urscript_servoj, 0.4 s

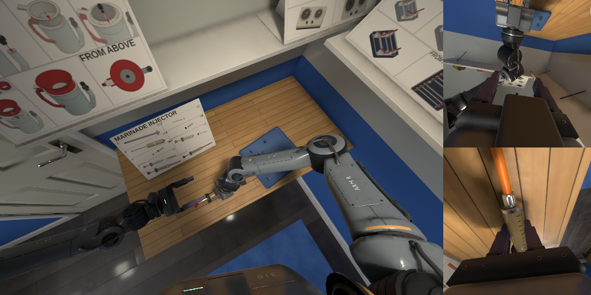R joints 60 20 -112 96 -46 -21 49, 293 -7 27, -9 26 -96, -95 -30 1, 32. L joints 59 68 -124 127 23 14 -140, 297 80 262, 30 -94 -18, 95 31 0, 74. Torso joints 786. Base. Head -9 69. Camera 215 -8 873, 36 -5 -93, -15 -99 0
servoj([1.0452, 0.3502, -1.9625, 1.6710, -0.7944, -0.3705, 0.8599]) # right
rq_move(169) # right
servoj([1.0226, 1.1906, -2.1679, 2.2244, 0.4047, 0.2499, -2.4466]) # left
rq_move(55) # left
set_torso([0.786])
set_base([0.000, 0.000, 0.0000])
set_head([-0.1494, 1.2017])

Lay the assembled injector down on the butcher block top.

servoj([1.0348, 0.3447, -1.9667, 1.6543, -0.7845, -0.3721, 0.8471]) # right
rq_move(103) # right
servoj([1.0228, 1.1915, -2.1681, 2.2248, 0.4045, 0.2501, -2.4468]) # left
set_base([0.000, 0.000, -0.0001])
set_head([-0.1480, 1.2009])
